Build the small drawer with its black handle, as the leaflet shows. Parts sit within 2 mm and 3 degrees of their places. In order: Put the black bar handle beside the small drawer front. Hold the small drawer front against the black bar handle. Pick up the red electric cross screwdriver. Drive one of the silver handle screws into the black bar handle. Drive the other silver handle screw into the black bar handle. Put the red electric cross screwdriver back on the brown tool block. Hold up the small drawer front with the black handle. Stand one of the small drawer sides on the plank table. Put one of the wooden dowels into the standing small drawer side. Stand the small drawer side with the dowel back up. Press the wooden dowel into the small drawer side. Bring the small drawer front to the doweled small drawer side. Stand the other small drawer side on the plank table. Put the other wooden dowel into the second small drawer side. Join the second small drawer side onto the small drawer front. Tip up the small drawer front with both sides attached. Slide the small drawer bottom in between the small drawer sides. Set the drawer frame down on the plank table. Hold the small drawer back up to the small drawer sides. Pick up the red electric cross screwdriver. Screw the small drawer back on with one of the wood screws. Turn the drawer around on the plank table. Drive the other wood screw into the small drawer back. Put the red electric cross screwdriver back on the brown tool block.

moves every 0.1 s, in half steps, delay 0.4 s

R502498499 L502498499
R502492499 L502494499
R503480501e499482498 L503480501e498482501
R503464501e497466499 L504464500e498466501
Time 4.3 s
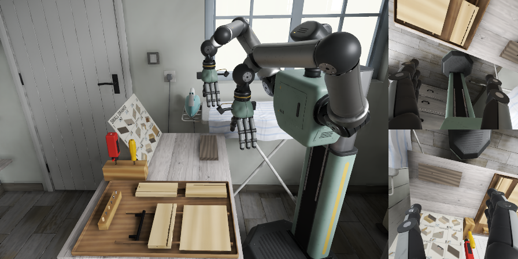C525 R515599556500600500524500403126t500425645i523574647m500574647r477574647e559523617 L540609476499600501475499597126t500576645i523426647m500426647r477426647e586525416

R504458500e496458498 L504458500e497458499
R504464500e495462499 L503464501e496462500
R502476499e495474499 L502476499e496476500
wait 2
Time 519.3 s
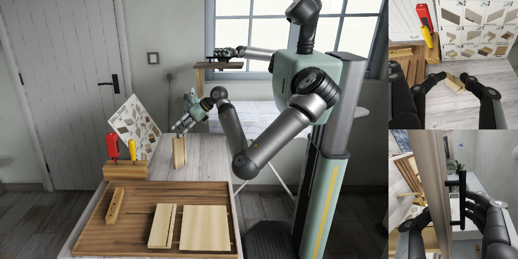C525 R532565613469502405498400499047t500465645i523530646m500530646r477530646e640572664 L479619528424564514519501598026t500523645i523400631m500479647r477398630e542624446

hold
hold
hold
hold
hold
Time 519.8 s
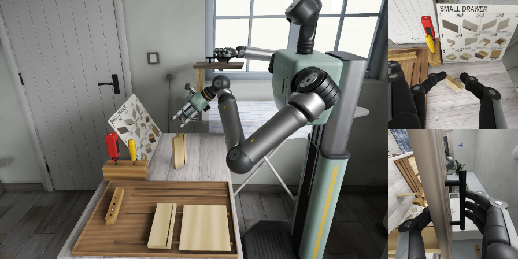C525 R532565613469501405498400499047t500465645i523530646m500530646r477530646e640572664 L481609528425564514519501598026t500523645i523400631m500479647r477398630e538621449

hold
hold
hold
hold
hold
hold
hold
L503498498
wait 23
Lt500501500i500497497
Lt500509503i500501501m500491503r500504504
Lt500527505i500511508m500476504r500513510
Lt500540503i500516511m500458502r500522514
Lt500544497i500521512m500457497r500523513
Li500517508m500470495r500516508
Lt500519495
hold
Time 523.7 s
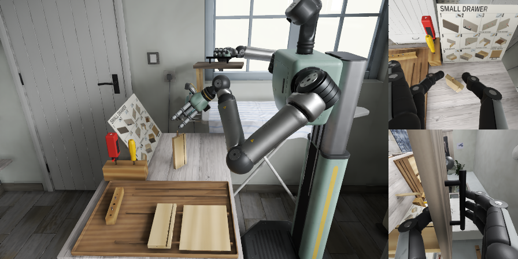C525 R532565613469502405498400499047t500465645i523530646m500530646r477530646e640572664 L481609528425564514519501598056t500537649i523406636m500463651r477406636e538621449

Lt500504499
hold
hold
hold
hold
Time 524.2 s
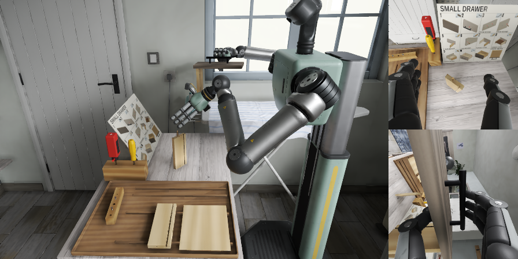C525 R532565613469502405498400499047t500465645i523530646m500530646r477530646e640572664 L481609528425564514519501598126t500574645i523425646m500426647r477425646e538621449

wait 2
L502500496497506507500t500496500i500504500m500504500r500504500
L502500496495510515500t500495500i500506500m500505500r500506500
L502502496492514521500i500506500m500505500
L502504496490518527500t500497499i500505500m500505500r500504500
L502504496490520530500t500497500i500506500m500505500r500504500
L502504496488520531500t500496500i500505500m500505500r500504500
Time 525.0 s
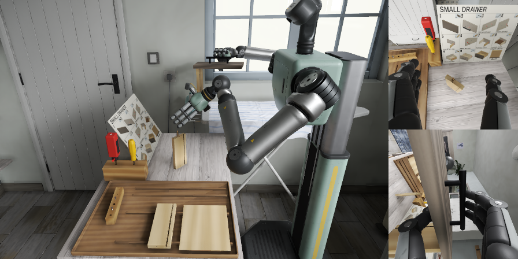C525 R532565613469501405498400499047t500465645i523530646m500530646r477530646e640572664 L481609528423562515522504598126t500574646i523428646m500429647r477428647e538620446

L502504496489522528500t500496500i500505500m500505500r500504500
L502504496488522526500i500505500m500504500r500504500
L504506495488524526500t500497500i500505500m500504500r500504500
L501504495488524526500t500497500i500505500m500505500r500504500e475390466
Re497500502 L504508495487526522500t500496500i500505500m500505500r500504500
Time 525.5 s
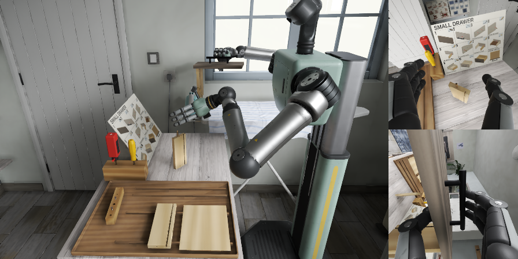C525 R532565613469502405498400499047t500465645i523530646m500530646r477530646e640572664 L481610528412542523535522591113t500568645i523438647m500437647r477436647e538609428

L504506495487526522500t500496500i500505500m500505500r500504500e502466480
L502504492486524523500t500496500i500505500m500505500r500504500
L500504493486524523500t500496499i500506500m500505500r500504500
L501504495485526521500t500496499i500506500m500505500r500504500
L500502496484528519500t500496500i500506500m500505500r500504500e519470465
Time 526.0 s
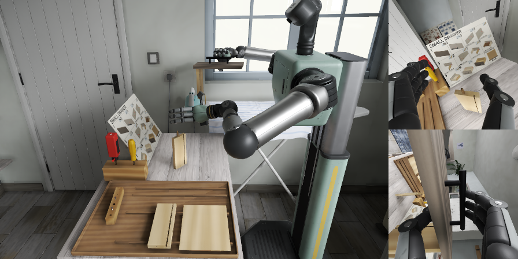C525 R531565613469501405498400499047t500465645i523530646m500530646r477530646e640571664 L480611528412525540547542577101t500563645i523445646m500444647r477442647e532585418

L500502496483528518500t500495500i500506500m500505500r500504500
L500502496483528518500t500495500i500505500m500505500r500505500
L500502496481528516500t500495500i500505500m500505500r500505500
L500502496480528514500t500495500i500505500m500505500r500505500e510464482
L499500494479528512500t500495500i500505500m500505500r500505500
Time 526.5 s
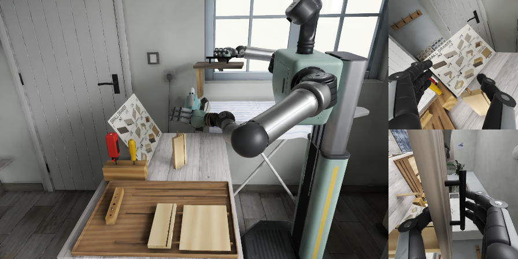C525 R532565613469502405498400499047t500465645i523530646m500530646r477530646e640572664 L480612528420515558553563557088t500557645i523453646m500451647r477447647e537579410

L499500494478528511500t500495500i500505500m500505500r500505500
L498500497477526509500t500495500i500505500m500505500r500505500
L498500497476526510500t500495500i500505500m500505500r500505500
L498500497475526508500t500495500i500505500m500505500r500505500e498454504
L498500497474526507500t500496500i500505500m500505500r500505500
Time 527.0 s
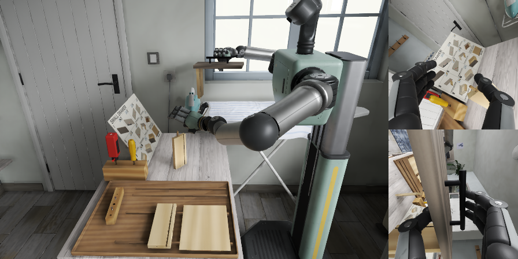C525 R532565613469501405498400499047t500465645i523530646m500530646r477530646e640572664 L480613527435518574554579529074t500551645i523461646m500458647r477455647e541570404

L498498497473524505500t500495500i500505500m500505500r500505500
L500500496471522501500t500495500i500505500m500505500r500505500
L499498498469522500500t500495500i500505500m500505500r500505500
L499498498468522501500t500495500i500505500m500505500r500505500
L498498497467518499500t500495500i500505500m500505500r500505500e482442536
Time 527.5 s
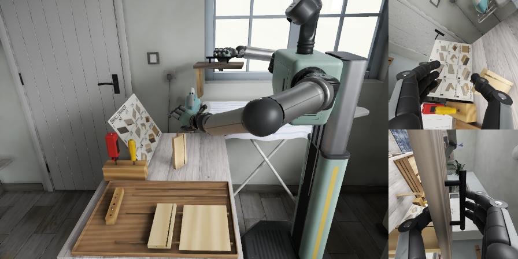C525 R532565613469501405498400499047t500465645i523530646m500530646r477530646e640571664 L479614527453532582550586496061t500544645i523468646m500466647r477462647e541558404

L499498498466516497500t500495500i500505500m500505500r500505500
L497498499466514495500t500495500i500505500m500505500r500505500
L497498499465510493500t500495500i500505500m500505500r500505500
L500498500465508493500t500495500i500505500m500505500r500505500
L500498500464508491500t500495500i500505500m500505500r500505500e481442572
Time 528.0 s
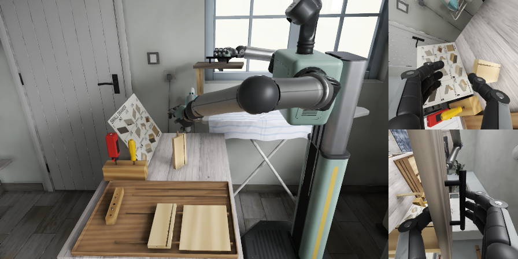C525 R532565613469502405498400499047t500465645i523530646m500530646r477530646e640571664 L478614527468556576546580461047t500538645i523475646m500473647r477469647e537544412

L497498499463504489500t500495500i500505500m500505500r500505500
L498500501464500491500t500495500i500505500m500505500r500505500
L500500500465496488500t500495500i500505500m500505500r500505500
L499500498467494487500t500494500i500505500m500505500r500505500
L497500499467490487500t500494500i500505500m500505500r500506500e490468597
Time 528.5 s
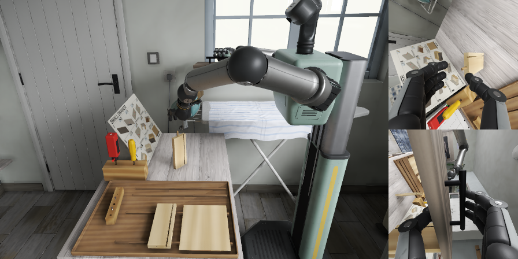C525 R532565613469502405498400499047t500465645i523530646m500530646r477530646e640572663 L478615527480580556547558434033t500531645i523482646m500480647r477476647e532529429

L498502501468488486500t500495500i500505500m500505500r500506500
L499500503470484485500t500494500i500505500m500505500r500506500
L500502500473480486500t500495500i500505500m500505500r500506500
L499504498475480489500t500494500i500504500m500505500r500506500
L499510498480484491500t500494500i500503500m500505500r500506500
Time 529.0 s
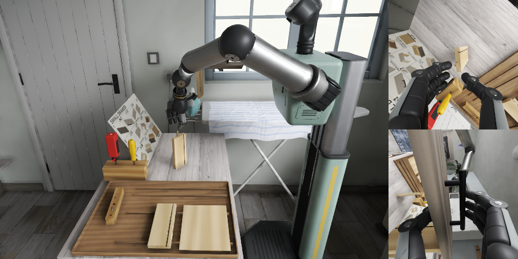C525 R532565613469502405498400499047t500465645i523530646m500530646r477530646e640572663 L477616527488596527557528423019t500524645i523490647m500487647r477484647e529520453

L502516499486488492500t500494500r500506500
L501522497491492496500t500494500
L501522497t500494500
L502518496t500494500
L503508498500500500500t500494500
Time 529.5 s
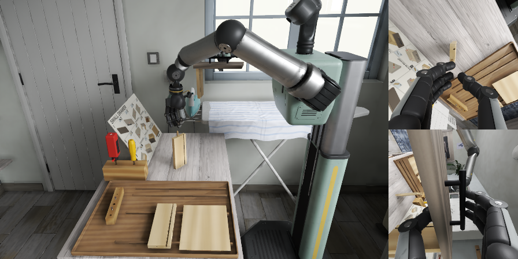C525 R532565613469502405498400499047t500465645i523530646m500530646r477530646e640572663 L477619528498600504571504429004t500516645i523495647m500494647r477492647e528521472

Lt500497499i500501500m500502499r500502499
Lt500496498i500502499
hold
hold
hold
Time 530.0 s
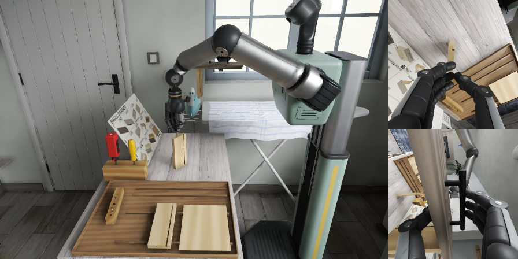C525 R532565613469502405498400499047t500465645i523530646m500530646r477530646e640572663 L476623528499600500573501431000t500509646i523496647m500494647r477496647e527524474

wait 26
L505500501
L507500508502502499500
L509500511
L509500511
hold
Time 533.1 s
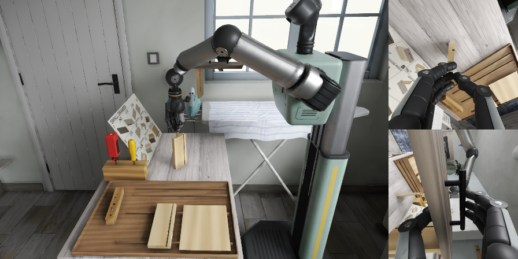C525 R532565613469502405498400499047t500465645i523530646m500530646r477530646e640572663 L477623528499600500572501431000t500509645i523498646m500494647r477497646e527524474

hold
hold
hold
hold
hold
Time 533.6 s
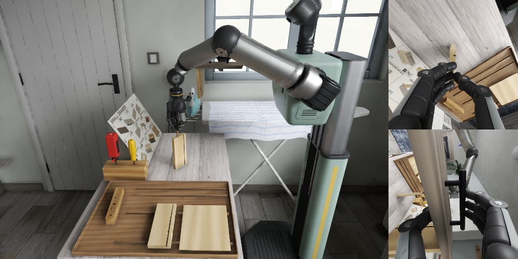C525 R532565613469501405498400499047t500465645i523530646m500530646r477530646e640572663 L478624531500600501572501430000t500509645i523498646m500494647r477497646e527524476

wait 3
L503502498
L503506498
L502508496
L501508497
L502508496
L502510496e499504510
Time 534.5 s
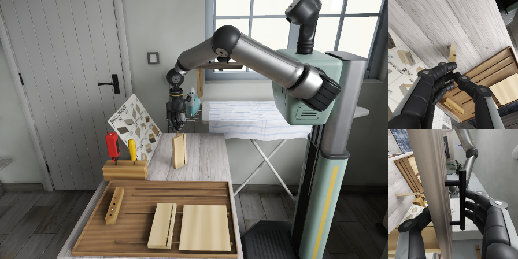C525 R532565613469502405498400499047t500465645i523530646m500530646r477530646e640572663 L478624531500600501572501431000t500509645i523498646m500494647r477497646e526525476

L502514496t500498499
L502514496m500501500
hold
L504510495t500497498
hold
